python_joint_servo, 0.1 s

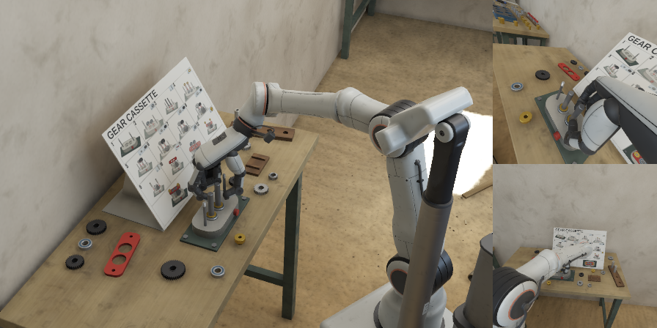R joints -9 12 100 23 75 -94, 546 238 56, -19 12 -97, 39 92 3, 13, tips 25 42 154, 25 90 157, 9 63 91, -14 59 81, -31 58 74. Torso joints 325. Base. Camera -624 947 1246, 65 -44 -62, -57 -82 -1
arm.servo_j([-0.150, 0.204, 1.737, 0.407, 1.316, -1.640])
arm.gripper.move(0.013)
arm.move_thumb(0.025, 0.042, 0.154)
arm.move_index(0.025, 0.090, 0.157)
arm.move_middle(0.009, 0.063, 0.091)
arm.move_ring(-0.014, 0.059, 0.081)
arm.move_little(-0.031, 0.058, 0.074)
torso.move(0.325)
base.move(0.000, 0.000, 0.000)

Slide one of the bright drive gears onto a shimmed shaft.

arm.servo_j([-0.143, 0.180, 1.667, 0.346, 1.407, -1.606])
arm.gripper.move(0.015)
arm.move_index(0.024, 0.092, 0.156)
arm.move_middle(0.009, 0.061, 0.101)
arm.move_ring(-0.014, 0.057, 0.088)
arm.move_little(-0.031, 0.056, 0.080)
